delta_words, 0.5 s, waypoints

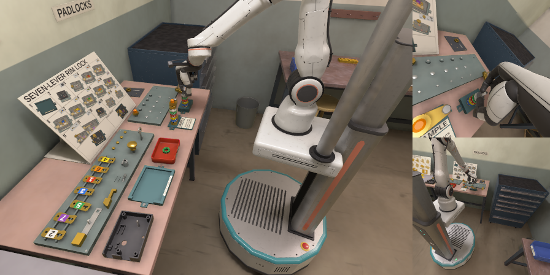R -89 533 954, 0 100 0, -39 0 92, 7, tips 24 45 155, 26 83 156, 9 64 91, -14 60 81, -31 58 73. Base. Camera 1443, 2 65 76, 100 -3 0

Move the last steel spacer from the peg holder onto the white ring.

R right 1 down 4 tipaway 0 close 2t500500500i500499500m500499501r499500501l500500500 B500500500
